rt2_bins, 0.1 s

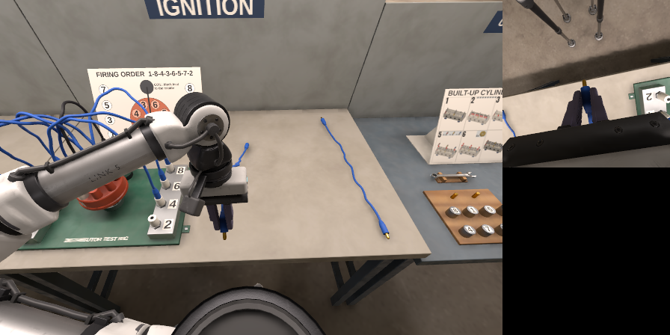R 482 47 224, -19 -6 -98, -1 100 -6, 15. Base. Head -2 47. Camera 250 -2 634, 68 -2 -73, -3 -100 0

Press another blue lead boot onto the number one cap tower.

0 124 148 135 126 114 122 254 128 128 128 128 128
